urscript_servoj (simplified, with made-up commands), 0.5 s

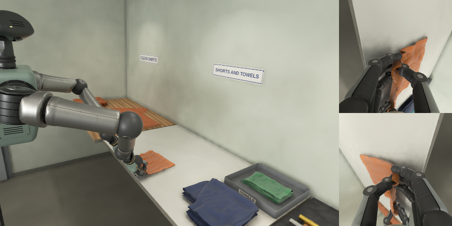R joints 80 28 -125 98 -17 -41 -44, 605 -70 31, 61 22 -76, -78 -2 -63, 0, tips 0 -5 144, 23 0 144, 0 12 148, -23 2 145. L joints 80 28 -122 97 -30 -47 -36, 613 118 34, 64 -4 -77, 77 0 64, 0, tips 0 7 146, 23 5 144, 0 -11 149, -23 4 145. Torso joints 804. Base. Camera 98 -1042 722, 54 79 -30, 83 -55 5
right: servoj([1.4018, 0.4858, -2.1760, 1.7048, -0.3033, -0.7082, -0.7721])
right: rq_move(255)
right: set_thumb([0.000, -0.005, 0.144])
right: set_index([0.023, 0.000, 0.144])
right: set_middle([0.000, 0.012, 0.148])
right: set_ring([-0.023, 0.002, 0.145])
left: servoj([1.3964, 0.4946, -2.1209, 1.7007, -0.5292, -0.8264, -0.6343])
left: rq_move(254)
left: set_thumb([0.000, 0.007, 0.146])
left: set_index([0.023, 0.005, 0.144])
left: set_middle([0.000, -0.011, 0.149])
left: set_ring([-0.023, 0.004, 0.145])
set_torso([0.804])
set_base([0.000, 0.000, 0.0000])

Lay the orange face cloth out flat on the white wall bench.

right: servoj([1.3966, 0.4835, -2.1794, 1.7037, -0.2963, -0.7126, -0.7753])
right: set_thumb([0.000, 0.002, 0.141])
right: set_middle([0.000, 0.001, 0.144])
right: set_ring([-0.023, 0.001, 0.145])
left: servoj([1.3926, 0.4955, -2.1245, 1.7034, -0.5216, -0.8311, -0.6364])
left: rq_move(255)
left: set_thumb([0.000, -0.006, 0.140])
left: set_middle([0.000, 0.001, 0.144])
left: set_ring([-0.023, 0.006, 0.144])
set_base([0.000, 0.000, 0.0001])
